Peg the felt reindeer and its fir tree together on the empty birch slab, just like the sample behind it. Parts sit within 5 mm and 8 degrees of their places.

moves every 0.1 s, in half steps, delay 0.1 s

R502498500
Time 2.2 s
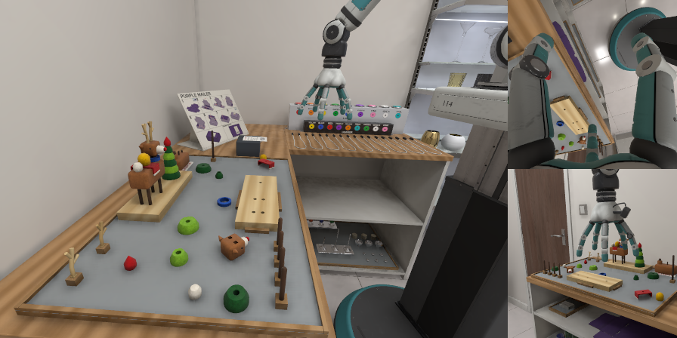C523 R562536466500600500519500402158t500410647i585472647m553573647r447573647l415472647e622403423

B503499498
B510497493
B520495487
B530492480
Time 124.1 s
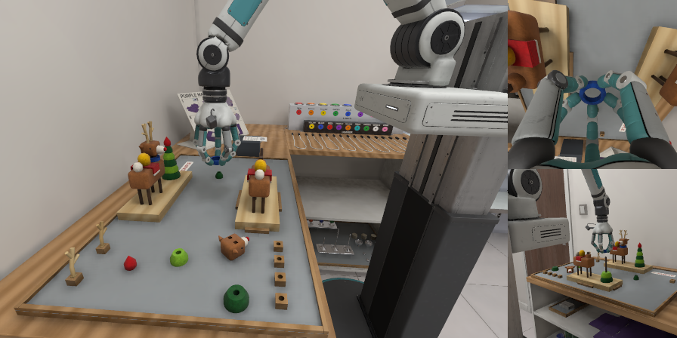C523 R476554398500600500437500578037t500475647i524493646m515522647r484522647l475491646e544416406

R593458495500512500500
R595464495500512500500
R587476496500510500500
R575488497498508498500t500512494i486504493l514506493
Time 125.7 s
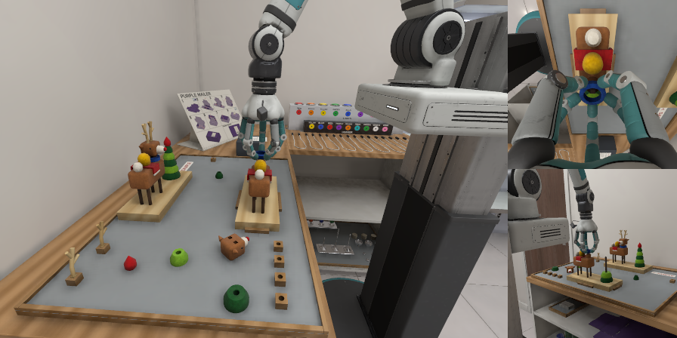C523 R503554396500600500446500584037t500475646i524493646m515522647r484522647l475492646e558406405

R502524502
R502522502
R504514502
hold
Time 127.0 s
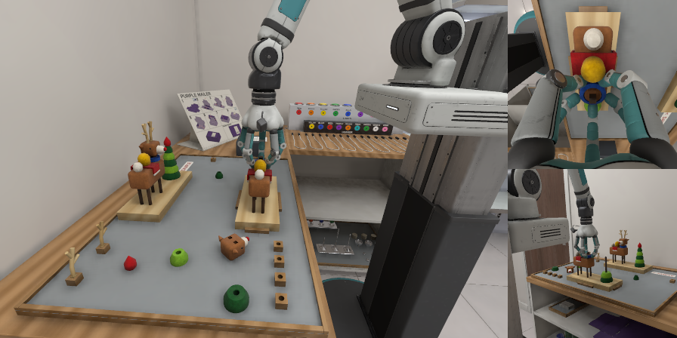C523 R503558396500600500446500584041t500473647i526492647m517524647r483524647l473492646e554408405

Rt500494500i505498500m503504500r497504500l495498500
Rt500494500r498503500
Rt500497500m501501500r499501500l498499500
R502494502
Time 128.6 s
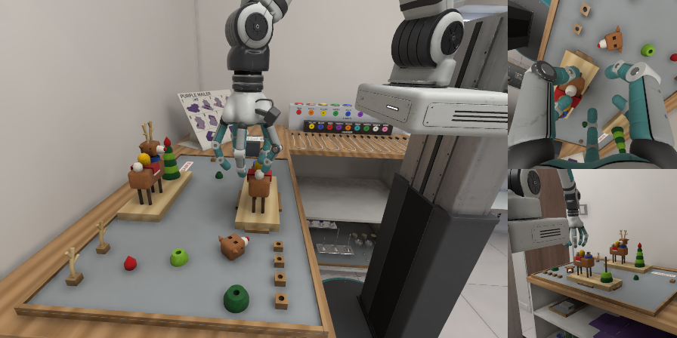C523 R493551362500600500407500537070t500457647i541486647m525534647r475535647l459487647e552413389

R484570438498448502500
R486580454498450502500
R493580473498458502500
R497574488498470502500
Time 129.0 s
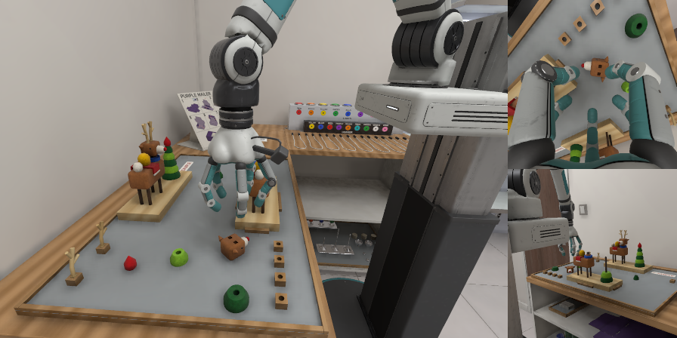C523 R489565350501600500400501504070t500457647i541486647m525534647r475535647l459487647e545422381

R500560496500484502500
R502544500500494500500
R502522500
R504506502
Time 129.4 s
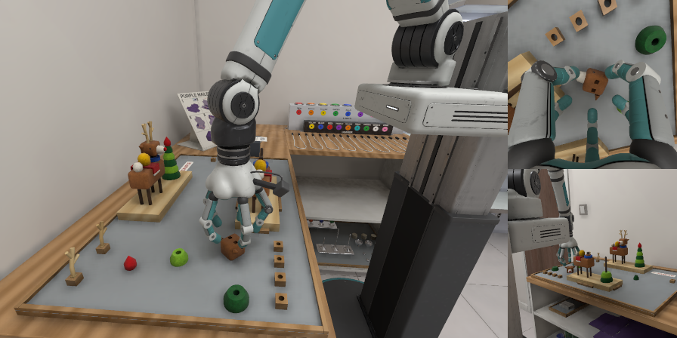C523 R489579348501600500401501489070t500457647i541486647m525534647r475535647l459487647e538432377

hold
hold
R502506504
R502516504502502502500
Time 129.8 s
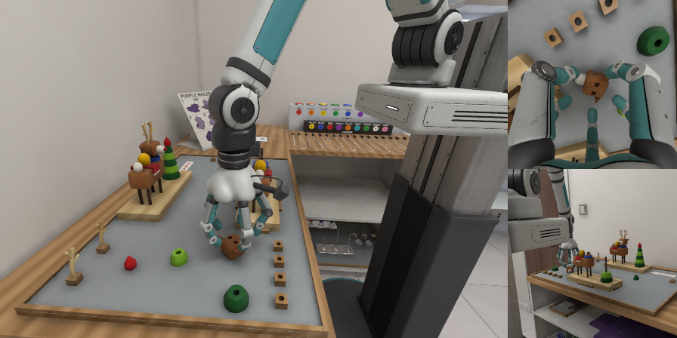C523 R489580348501600500401500489070t500457647i541486647m525534647r475535647l459487647e538432377

R502526502
R502530500t500502500i498501500m498497500r502498500l502501500
R502522502t500505500i495502500m496495500r503495500l505502500
Rt500505500i495502500r503495500
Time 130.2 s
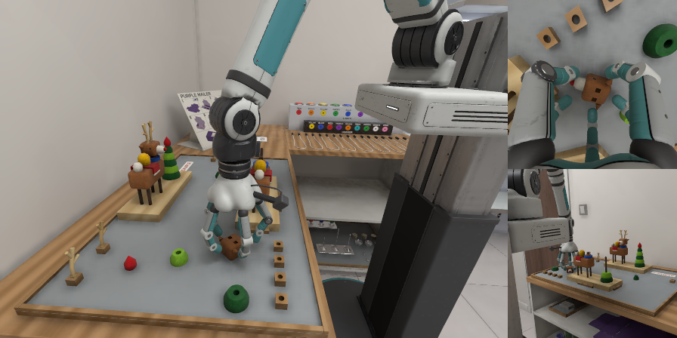C523 R489585348500600501400500490069t500457647i541487647m525534647r475534647l459487647e536436375

R502500502t500505500i495502500m496495500r503495500l505502500
Rt500505500i495502500m496495500r504495500l505501500
Rt500505500i495502500m496495500r504495500l505501500
Rt500505500i495502500m496494500r504495500l505501500
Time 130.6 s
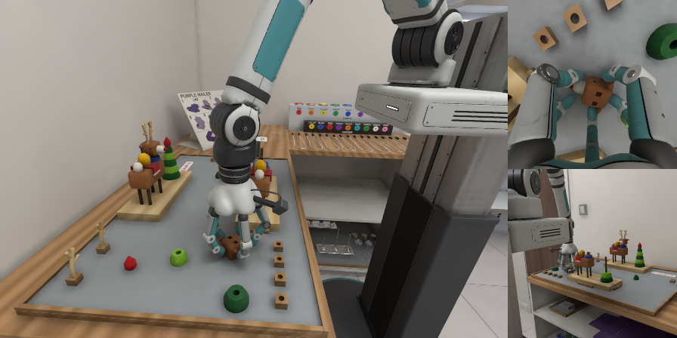C523 R489586349500600500400500490053t500465647i534489647m519527647r480528647l466489647e535437375

Rt500505500i494502499m499498499r504495499l505502500
Rt500505500i494502499r505494499l505502500
Rt500505500i494503499l505502500
Rt500503500i494503499r505495499l505502500
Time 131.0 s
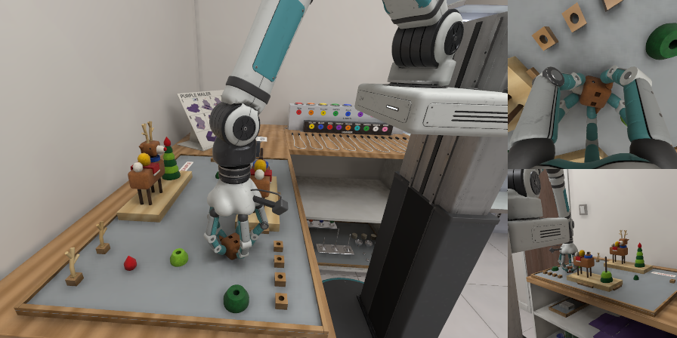C523 R489586348500600500400500490046t500470647i531489647m518526647r481524647l471490647e536437375

Rt500499500i495503500r505495500l505502500
Ri494502500l501500500
Rr502499499
R502494502i493503498
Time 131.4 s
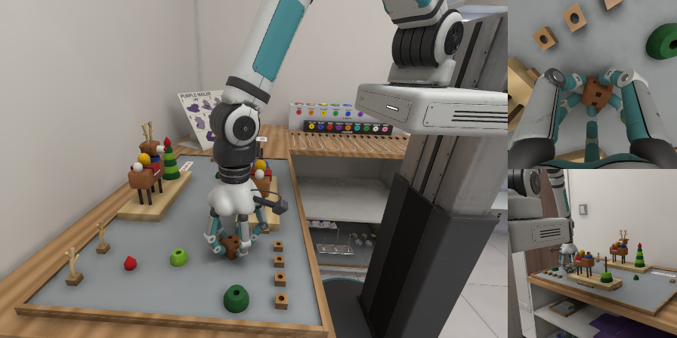C523 R489586349500600500400500490044t500471647i528490648m519527647r484521648l474491647e536437375

R502476502t500504499i494503497m497496498r506494497l506502498
R502454502t500509497i487506494m493490496r510487494l513504495
R502428502t500513495i481507490m489484492r514482490l519506491
R504410502t500512494i480508489m488483491r515482488l519507490
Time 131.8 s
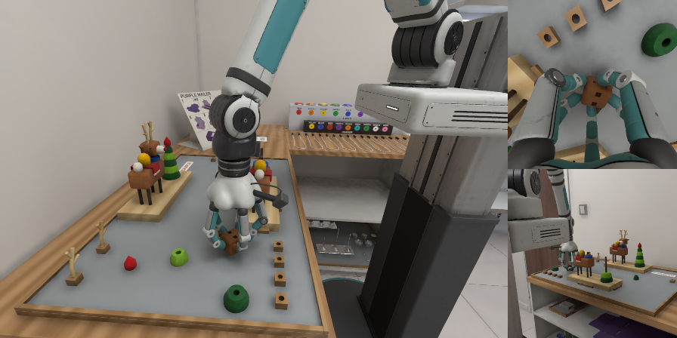C523 R489580349500600500400500490040t500473646i526490647m519526647r484520648l476492647e539430377

R502398502i480508489r514483489
R504394504500502500500
R508398523500512500500t500510495i481508490l518506490
R516410546500524498500
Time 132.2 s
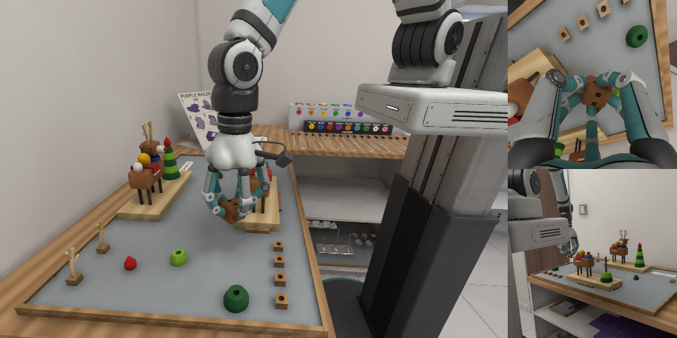C523 R489561349499600500400499491038t500474646i525490647m518525646r484519647l476492647e547420382

R523430571500534498500
R530448587500544500500
R535458598500548500500
R535464600500548500500
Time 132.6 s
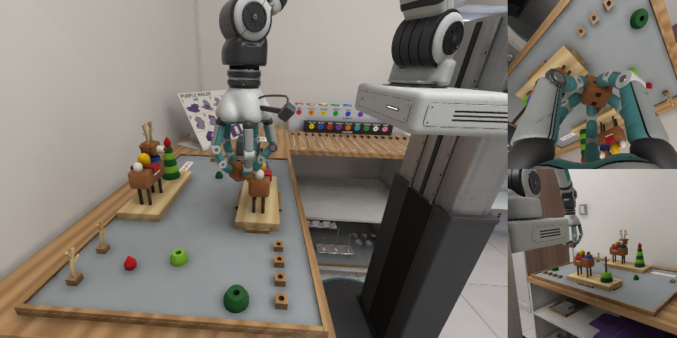C523 R494544365499600500402499520038t500474645i525490647m518525646r485519647l476492646e560406395

R535470602500548498500
R535476600500548498500i482509491r515484489l518505491
R533486594502542500500
R528498581502534500500
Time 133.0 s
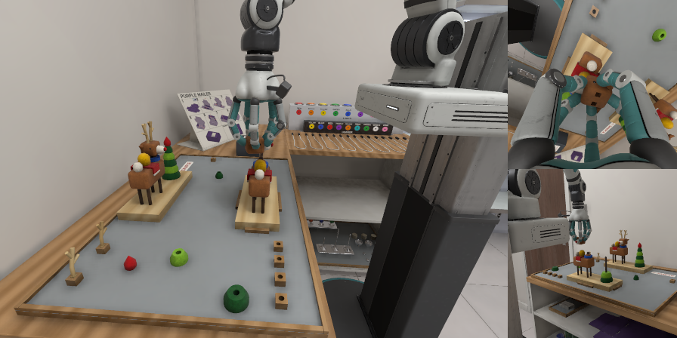C523 R500539384500600499413500549038t500474645i525490647m518525646r485519647l476492646e567402403

R519518554502522500500
R511530529
R505522513500502500500
hold
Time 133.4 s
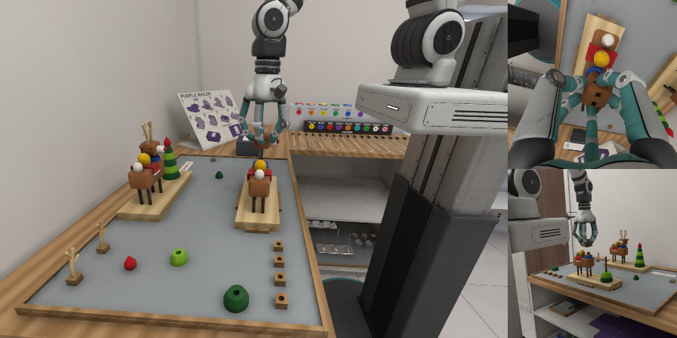C523 R504543396500600500423500564038t500474645i525490647m518525646r485519647l477492646e568401407

hold
hold
R502498502
R502500502502500500500
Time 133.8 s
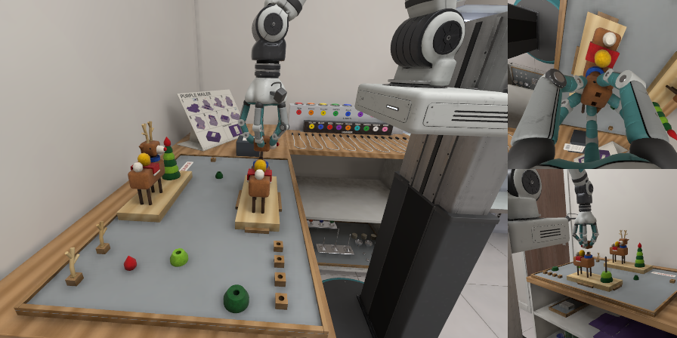C523 R504543396500600500423500564038t500474645i525490647m518525646r485519647l477492646e567401407

R502510502508500501500t500509496i482510490r516485488l518504491
R502518502512500501500
R500518502
R502512502
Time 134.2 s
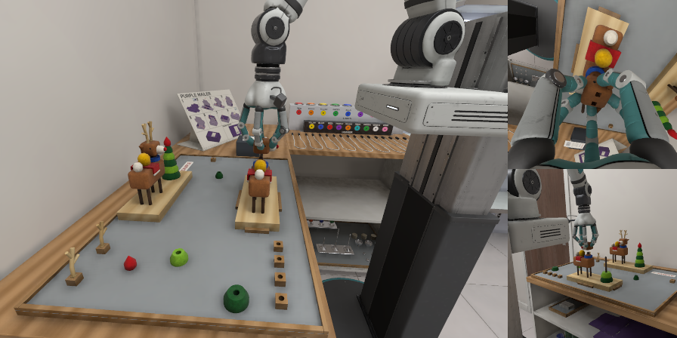C523 R504545396499600505423496564038t500474645i525490647m518525646r485519647l477492646e565402405

R504512502
R504512502
R502510502
R500508500
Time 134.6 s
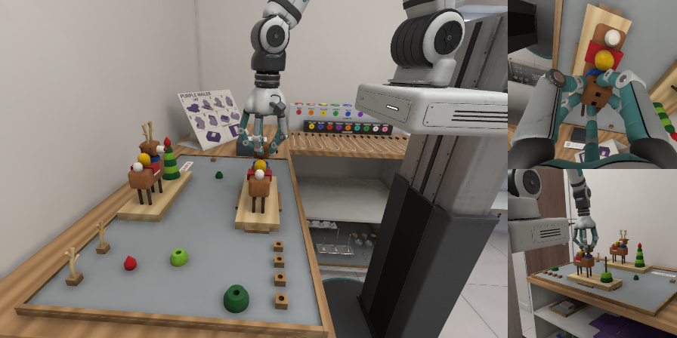C523 R504549396499600506423496564038t500474645i525490647m518525646r485519647l477492646e562404405

hold
R504500502
hold
hold
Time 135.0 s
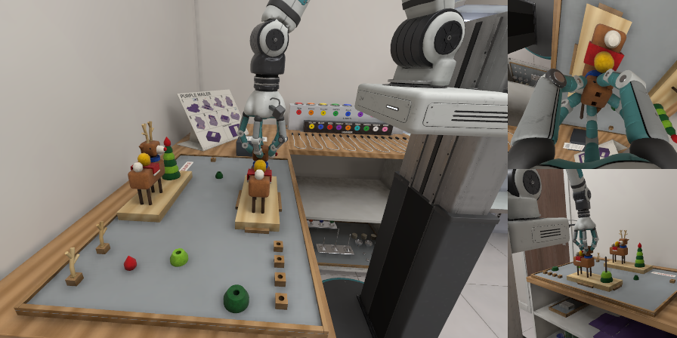C523 R504550396499600506423496564038t500474645i525490647m518525646r485519647l477492646e562404405

Rt500507497i486508493m490488494r512488492l514503494
Rt500502499i495503498m497496498r504496498l505501498
Rt500499500i501500500m501500500r500501500l499500500
hold
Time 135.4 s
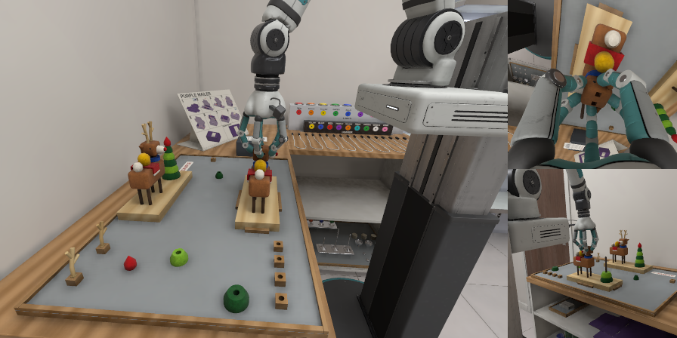C523 R504550396499600506423496564039t500474646i526490647m519525647r484519648l476492647e562404405

Rt500499500m500501500r500500499l499500500
Rt500499500i501500500r500500499l499500500
Rt500497500i503499500m501502500r499502500l497499500
Rt500492500i508498499m504505499r496507499l490497499
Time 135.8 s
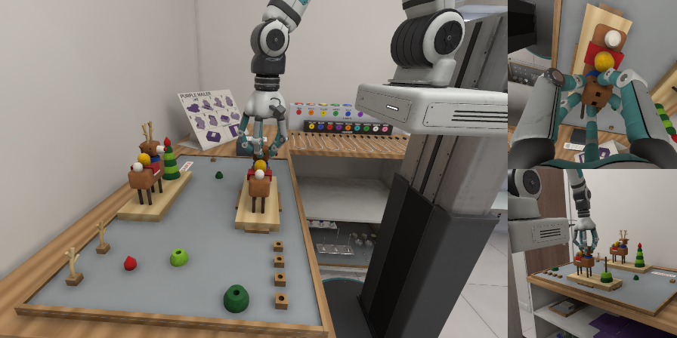C523 R504550396499600506423496564043t500472646i528489647m520527647r483521647l475491647e562404405

Rt500489500i511498499m507509499r492513499l487496500
Rt500490500i510498499l488497500
Rt500494501i506499500m503504501r495507500l493498501
Rm500501501
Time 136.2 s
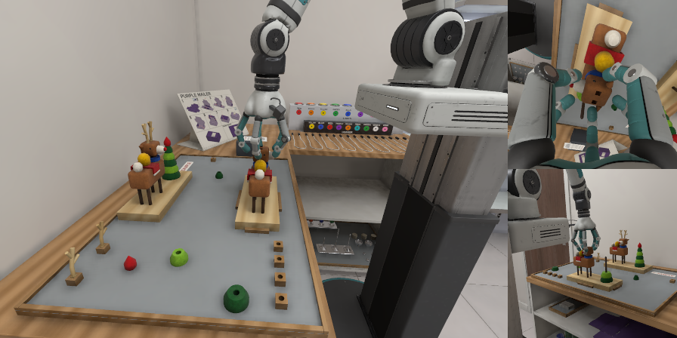C523 R504550396499600506423496564066t500461646i537487646m526535646r477532646l463488646e562404405

R502496502m499499500r500501500
R502484502m498498500
R500472502500498500500t500502500i499501500r501499500l502501500
R490464503498490500500t500505500i495502500m497496500r503496500l506502500
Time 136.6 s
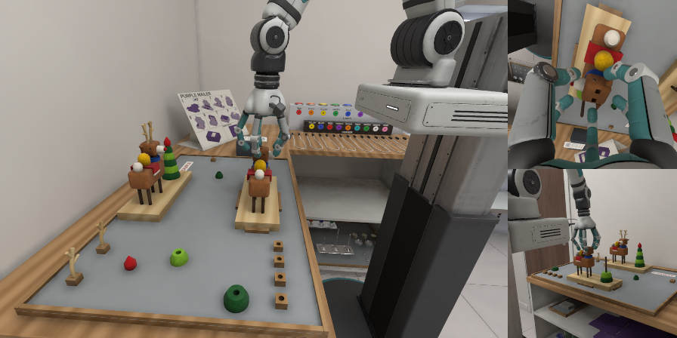C523 R504547396499600506423496563066t500460647i539487647m525534647r476533647l461488647e564403405

R474462504498480500500t500509500i492503500m496494500r505493500l509503500
R453472506496470498500i490504500m494492500r506491500l506502500
R439484506494462497500t500505500i495502500m494492500r503496500l506502500
R439490506494462499500t500504500i495502500m497496500r503496500l505501500
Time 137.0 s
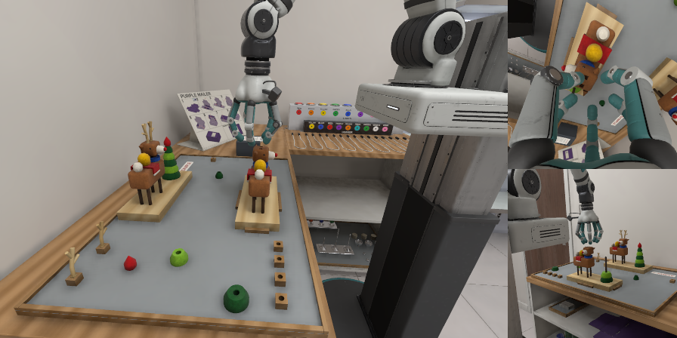C523 R494541397500600503411499546048t500468647i530490647m519526647r481525647l469490647e562403406

R447492507496468500500t500501499i498500499r501499499l502501499
R461494506498478500500t500505498i493502497m497495497r505494497l507502497
R471494505498486500500t500501500i499500500m499499500r501499500l501500500
R484496502t500502500i497501500m498497499r501498500l504501499
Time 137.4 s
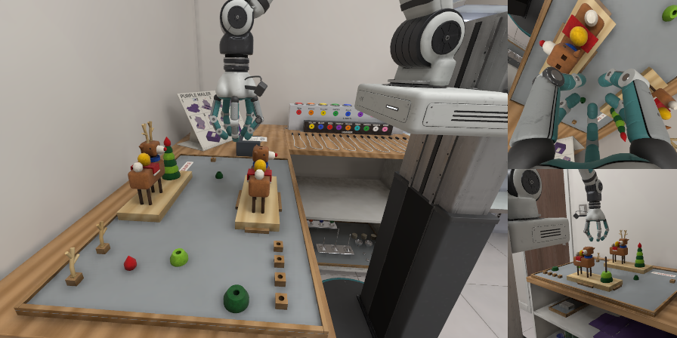C523 R485540397500600500404500529039t500472646i525492645m516522645r484522645l475492645e557406407

Rt500505498i492503497m495493497r504494497l509503497
Rt500511495i485505493m490487493r509487493l516505493
Rt500498501i503499501m501502501r498502501l496499501
Rl491497504
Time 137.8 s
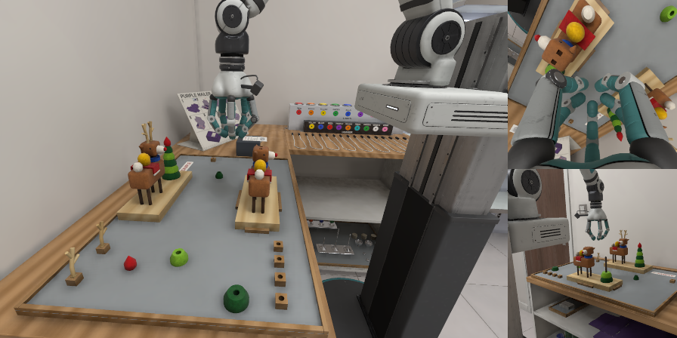C523 R484540397500600500404500529022t500479643i516495642m511515642r489515642l484495642e557407407

Rr494508505
Rm503504502 B500503500
B500512500
B500524500
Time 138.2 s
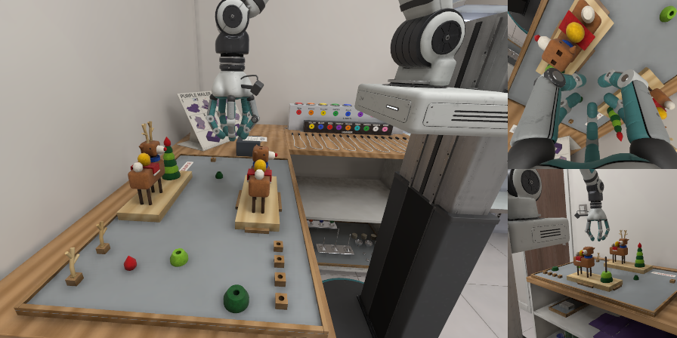C523 R484540396500600500404500529041t500471646i526491646m516523646r483523647l473491647e556407405

B500536500
B500546500
B501553499
B501557499
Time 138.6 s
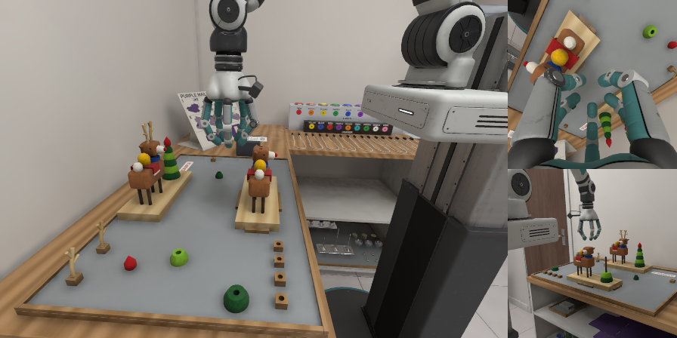C523 R483540380500600500404500529041t500471646i526491646m516523646r483523647l473491647e556407392

B500557499
B500554500
B500549500
B500541500
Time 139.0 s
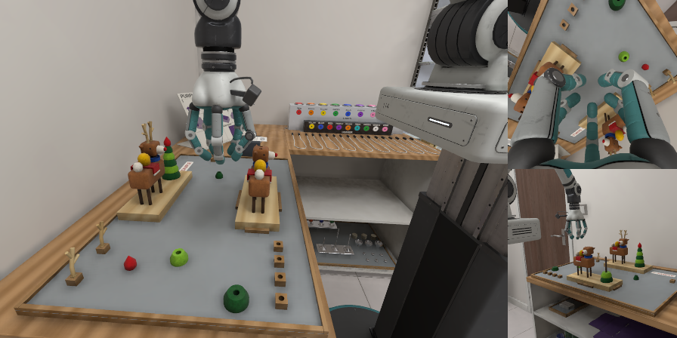C523 R481540356500600500404500529041t500471646i526491646m516523646r483523647l473491647e554407368

B500530500
B500518500
hold
hold
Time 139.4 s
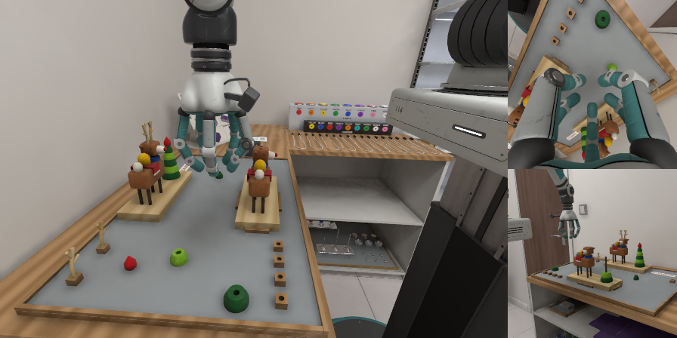C523 R481540345500600500404500529041t500471646i526491646m516523646r483523647l473491647e554406355

hold
hold
hold
hold
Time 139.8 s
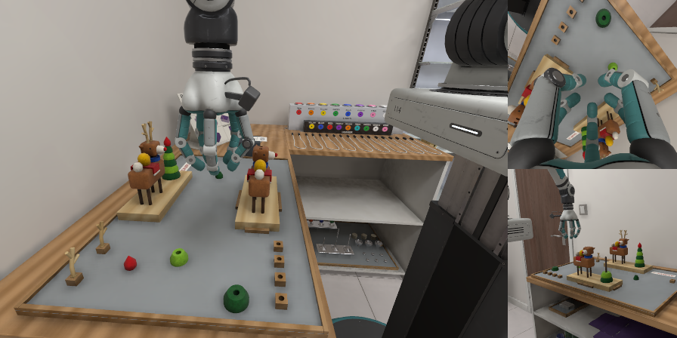C523 R481540346500600500404500529041t500471646i526491646m516523646r483523647l473491647e554406355

hold
hold
R484504504500498500500r501499500l501500500
R461512504500496500500t500504500i497501501m498497500r503496500l505501500
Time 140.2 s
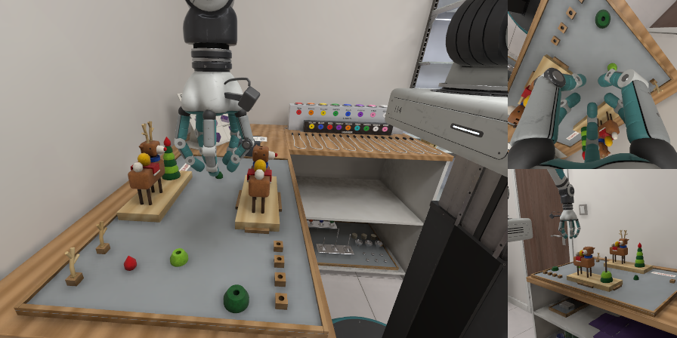C523 R480541345500600500404500528041t500471647i526491646m516523646r483523647l473491647e552407354

R439520506500488500500t500505500l505502500
R425524507500482500500t500505500i496501500m497496500r503496500l505502500
R415528508500478502500t500501500m499498500r502498499l503501499
R409530509500474502500t500505498i491503496m495493497r505493496l508503496
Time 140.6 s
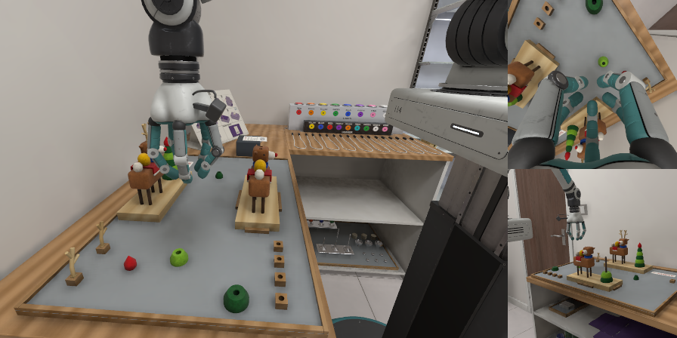C523 R464546346500600500401500517031t500476647i523492647m514519646r486519647l479493647e540416354

R405532509500472502500t500502500i498501500m499498500r501499500l501500500
R405532509500472502500t500504499i495502498m497496498r503495498l505502498
R405534509498474502500t500507496i491503495m494492495r506492495l510503495
R407534509498474502500t500499501i502499501m501502501r499502501l497499501
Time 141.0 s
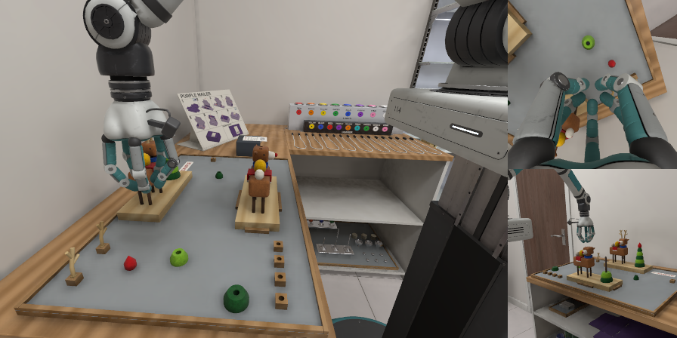C523 R445553347500600500400500499023t500480646i518494645m511516645r489515645l483494645e529428354

R409538507500474502500
R411542506500474502500
R425546507500478502500
R441548506500484502500
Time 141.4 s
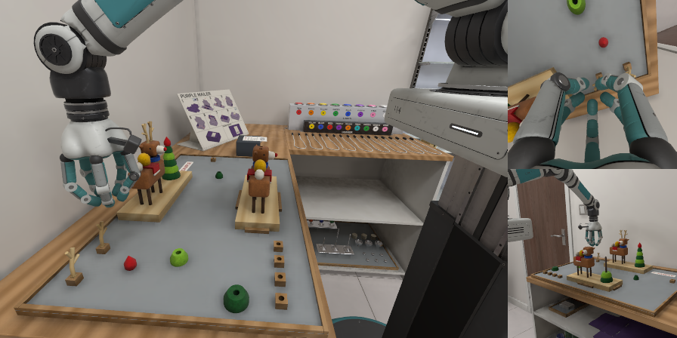C523 R425562348501600500402501479027t500479647i520493646m512518646r488517646l480493646e517449355

R465546505500492502500
R488540503
R498522502
R502506502500500502500
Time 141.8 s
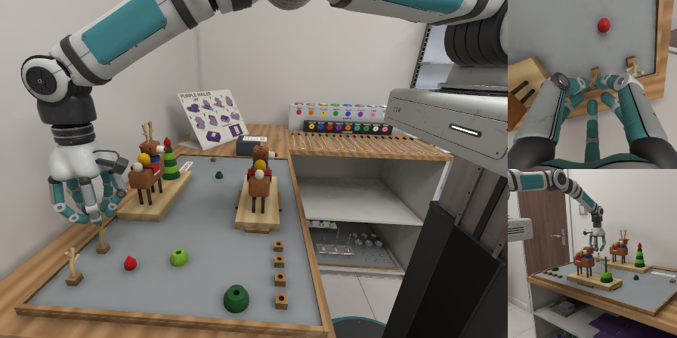C523 R419571349501600500403501474027t500478647i521493646m513518646r488517646l479493646e512466355

hold
hold
R502506502
R502516502502502500500
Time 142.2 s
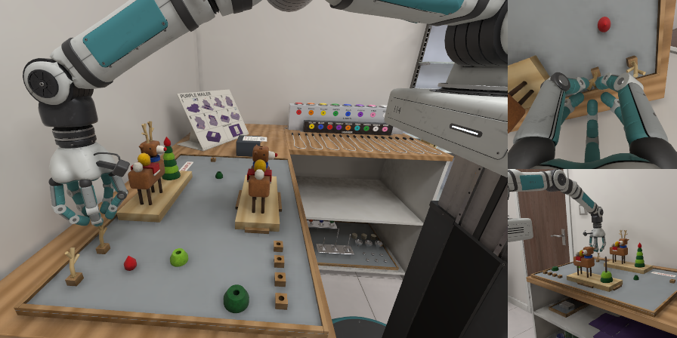C523 R418572349500600500403500474027t500478647i521493646m513518646r488517646l479493646e511467355

R502522502
R502520500500502502500t500502500i499501500m499499500r501499500l501500500
R504516502t500505500i496502500m498496500r502496500l504501500
R504506502t500505500
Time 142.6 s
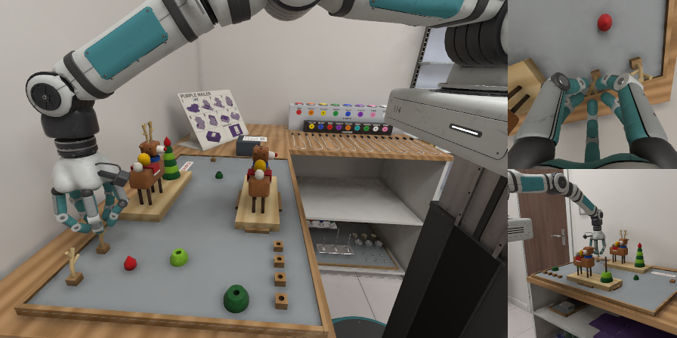C523 R418577349500600500403500476025t500480647i520494646m512517646r488516646l480493646e511470355

Rt500505500i495501500m497496500r503496500l504502500
Rt500505500i495501500m497496500r503496500l505502500
Rt500505500i495501500m497496500r503496500
Rt500506500i495502500m497496500r503496500l505501500
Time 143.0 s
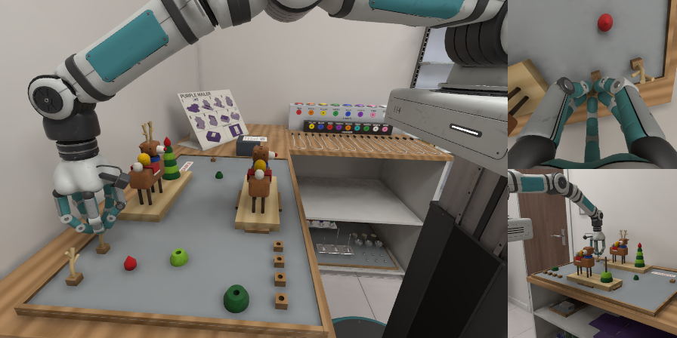C523 R418577349500600500403500476014t500486647i515495647m510513647r491512647l484495647e511470355

Rt500506500i495502500m497496500r503496500l505501500
Rt500506500i499500500m499499500r503496500l501500500
Rt500501499r504495499
Rt500504497i494502497m496495497r503496497l506502497
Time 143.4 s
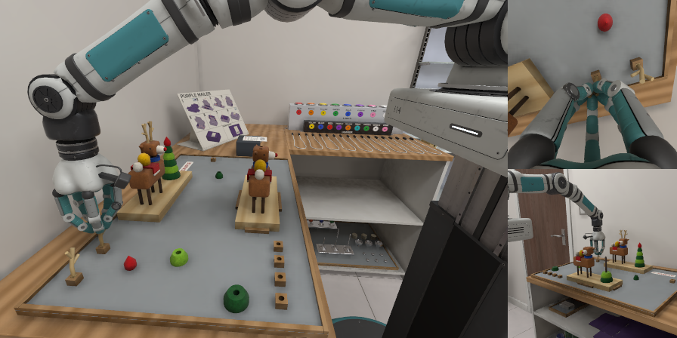C523 R418577349499600500403500476008t500490648i513496648m508512648r493509648l486496648e511470355

Rt500508495i489503494m493490494r505493494l511504494
R504496502t500511493i485505491m491487491r507490491l515505491
R504476502t500510494m492488492l514504492
R506454503500504500500i487504492
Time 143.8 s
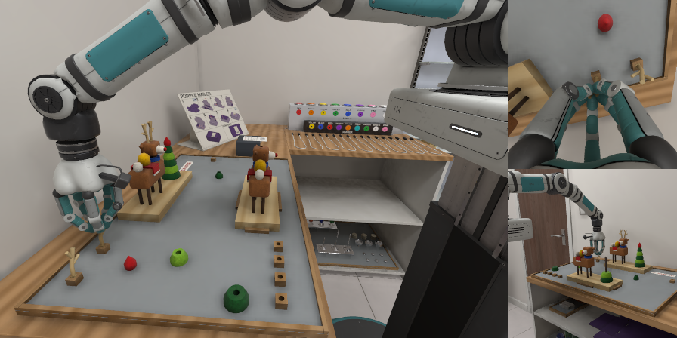C523 R418576349500600500403500476005t500491646i512497647m507510647r494508646l488496647e511469355

R521438512500516500500i487504493r507490493l513504493
R542434522500532500500
R553438529500550500500
R557450530500564498500
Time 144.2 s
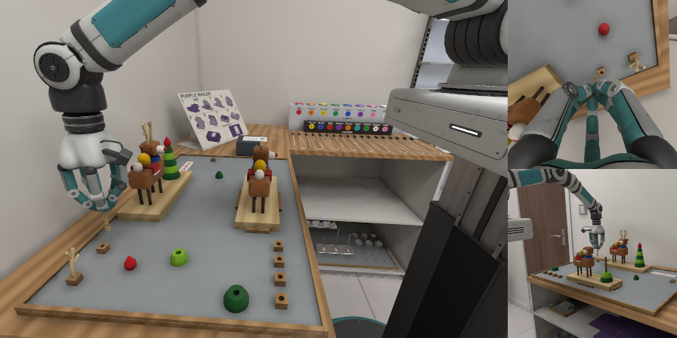C523 R425563353499600501400499498005t500491646i511497647m507510647r494508646l488496647e516451356

R557460530500570498500
R557462530498570498500
R559464532498568498500
R559464532500568498500
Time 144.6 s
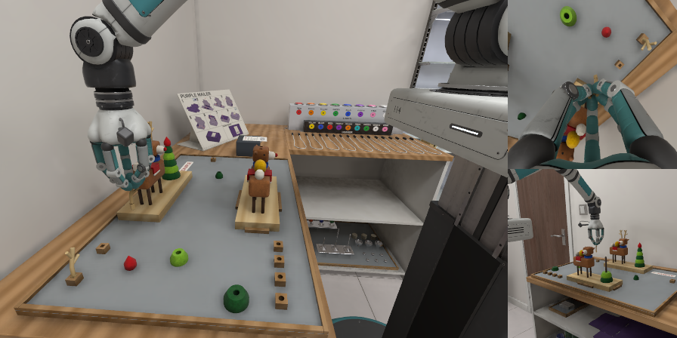C523 R436556358500600500409500542005t500491646i511497647m507510647r494508646l488496647e521440359

R561466532500568498500
R561466532500570500500
R559468532500570500500
R559468530498568500500
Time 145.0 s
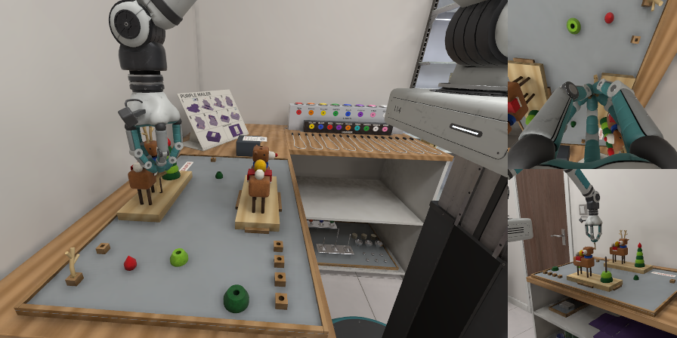C523 R449549365500600500442500582005t500491646i511497647m507510647r494508646l488496647e530427362

R559468532498568498500
R561466532500570498500
R561466532500570498500t500509495i487504492m493487492
R561466532500568500500
